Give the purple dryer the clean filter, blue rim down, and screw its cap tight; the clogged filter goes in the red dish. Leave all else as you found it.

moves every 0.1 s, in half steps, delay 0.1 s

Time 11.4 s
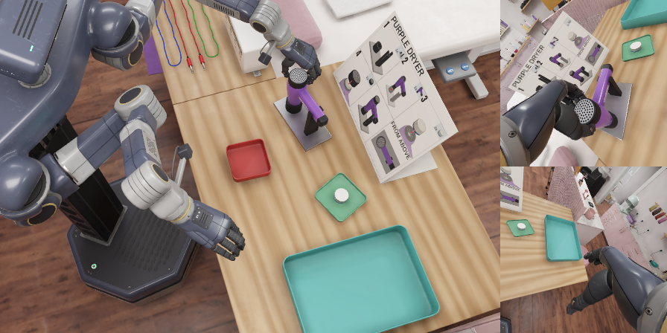C566 R481769330500600500594500466096t515488623i521606624m504606625r487607622l472604602e437757397 L536820463500600500402500521051t515487624i521420625m504421625r488427622l473425609e445767514

L498498499500412500500
L498498499502406500500e572496459
L498498499502398501500
L498498499500394502500e590504432
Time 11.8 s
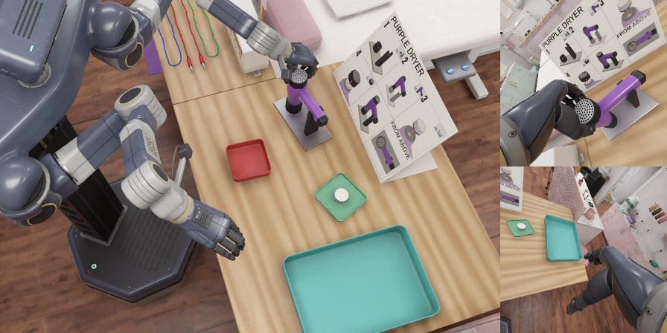C566 R481768330500600500594500465096t515488623i521606624m504606625r487607622l472604602e437757397 L536820463500600499410500457051t515487624i521420625m504421625r488427622l473425609e456766509

L498498499500394502500
L497498497501396504500e576498425
L495498497501396504500e570464425
L495498497503394503500e563442424
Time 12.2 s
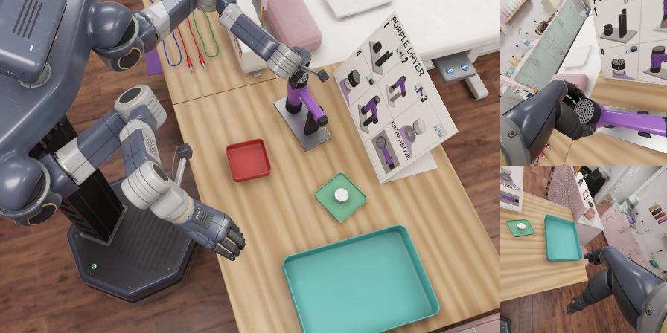C566 R481769330500600500594500466096t515488623i521606624m504606625r487607622l472604602e437757397 L536820463500600499467499405051t515487624i521420625m504421625r488427622l473425609e473767495

L496498499500398502500
L496498499500416502500
L496498499500440502500
Re504500499 L495498497500468500500e514438467
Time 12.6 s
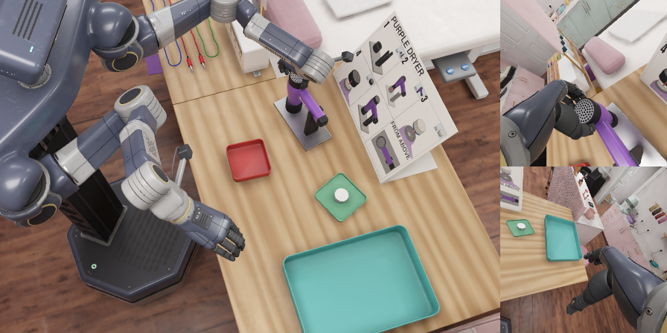C566 R481769329500600500594500465096t515488623i521606624m504606625r487607622l472604602e437757397 L536820463500600500539500408051t515487624i521420625m504421625r488427622l473425609e483762482

hold
hold
L498498499
hold
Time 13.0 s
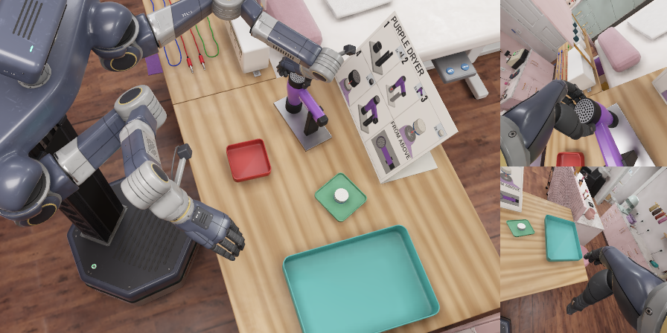C566 R480769330500600500594500466096t515488623i521606624m504606625r487607622l472604602e437757397 L536820463500600500552500414051t515487624i521420625m504421625r488427622l473425609e485754478

Lt500491499i500506499m500503499
Lt500497500i500502500m500501500
Lt500501500i500499500m500499500r500499500l500499500e502490493
L498498499500504500500t500502500i500498500m500498500r500497500l500497500
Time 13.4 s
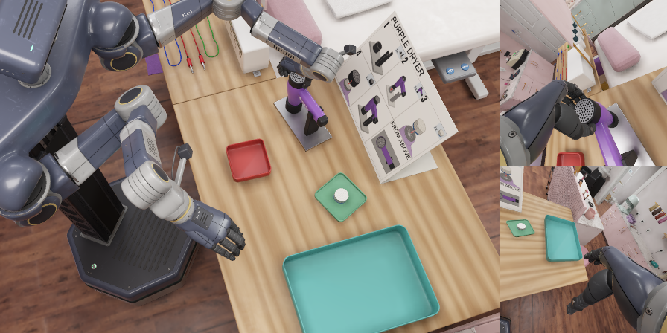C566 R481769330500600500594500466096t515488623i521606624m504606625r487607622l472604602e437757397 L536820463500600500551500414052t515487624i521419625m504420625r488427622l473425609e485754478

L498498499500510500500t500503500i500497500m500497500r500496500l500496500e498486499
L496498499500528500500t500505500i500496500m500496500r500494500l500494500e494482508
L498496500500552500500t500506500i500495500m500494500r500488500l500489500
L498496500500578498500t500503500i500497500
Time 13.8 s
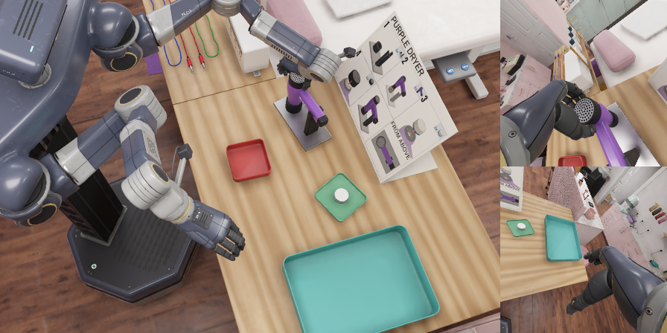C566 R481769330500600500594500466096t515488623i521606624m504606625r487607622l472604602e437757397 L536820463500600499542500409059t515491625i521416625m504417625r488423622l473420609e484750478

L496498501500594498500
L496498499500602500500l500498500
L498498499500602500500
L497498497500602500500e438516573
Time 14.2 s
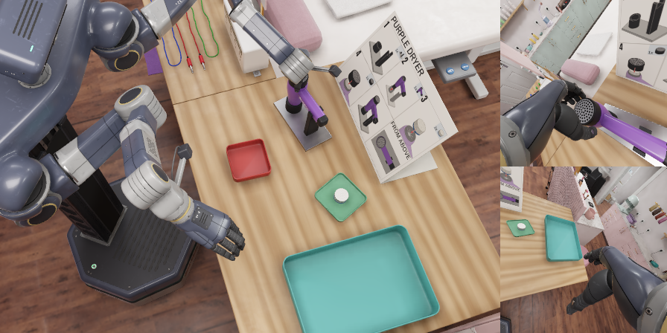C566 R480769330500600500594500466096t515488623i521606624m504606625r487607622l472604602e437757397 L536820464499600500476499403066t515494625i521413625m504413625r488413622l472410609e476745490

L497498497500602498500
L498498500500602498500
L496496501500600500500e425498554
L498496499498590500500
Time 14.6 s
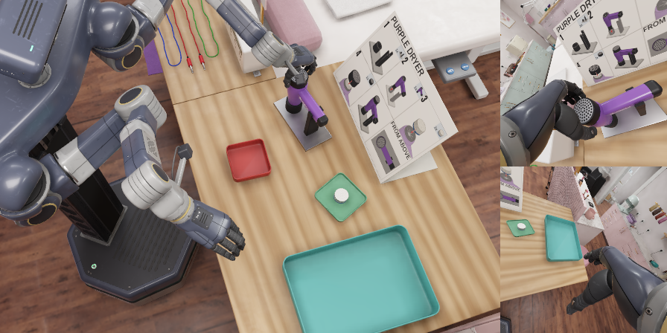C566 R481769330500600500594500466096t515488623i521606624m504606625r487607622l472604602e437757397 L536820463499600500414499449066t515494625i521413625m504413625r488413622l473412609e461747505

L498498499498578499500e453504526
L498500500498572499500
L500498502498566499500
L500496502498562499500
